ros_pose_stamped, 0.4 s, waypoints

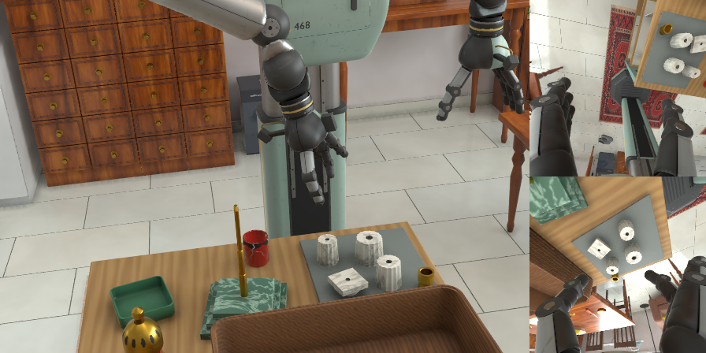R 464 -114 206, 13 25 -96, -87 49 1, 83, tips 0 -54 145, 23 99 132, 0 48 146, -23 99 132. L 438 209 298, 0 0 -100, 0 -100 0, 126, tips 0 76 145, 23 -74 147, 0 -74 147, -23 -74 147. Base. Camera 1589 -451 849, -87 17 -47, 23 97 -6
right_pose: {position: {x: 0.4643, y: -0.1135, z: 0.2062}, orientation: {x: -0.499, y: 0.854, z: 0.077, w: 0.122}}
right_gripper: {position: 0.0835}
right_thumb: {thumb_x: 0.0000, thumb_y: -0.0536, thumb_z: 0.1452}
right_index: {index_x: 0.0230, index_y: 0.0993, index_z: 0.1322}
right_middle: {middle_x: 0.0000, middle_y: 0.0475, middle_z: 0.1464}
right_ring: {ring_x: -0.0230, ring_y: 0.0993, ring_z: 0.1322}
left_pose: {position: {x: 0.4378, y: 0.2090, z: 0.2984}, orientation: {x: 1.000, y: 0.000, z: -0.001, w: 0.001}}
left_gripper: {position: 0.1261}
left_thumb: {thumb_x: 0.0000, thumb_y: 0.0757, thumb_z: 0.1449}
left_index: {index_x: 0.0230, index_y: -0.0740, index_z: 0.1466}
left_middle: {middle_x: 0.0000, middle_y: -0.0740, middle_z: 0.1466}
left_ring: {ring_x: -0.0230, ring_y: -0.0740, ring_z: 0.1466}
base: {forward: 0.0000, left: 0.0000, turn_left: 0.000}

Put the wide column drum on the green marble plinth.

right_pose: {position: {x: 0.4693, y: -0.0898, z: 0.1546}, orientation: {x: -0.678, y: 0.703, z: 0.152, w: 0.152}}
right_gripper: {position: 0.0790}
right_thumb: {thumb_x: 0.0000, thumb_y: -0.0500, thumb_z: 0.1444}
right_index: {index_x: 0.0230, index_y: 0.1023, index_z: 0.1292}
right_middle: {middle_x: 0.0000, middle_y: 0.0457, middle_z: 0.1462}
right_ring: {ring_x: -0.0230, ring_y: 0.1023, ring_z: 0.1292}
left_pose: {position: {x: 0.4381, y: 0.2084, z: 0.2985}, orientation: {x: 1.000, y: 0.000, z: -0.002, w: 0.001}}
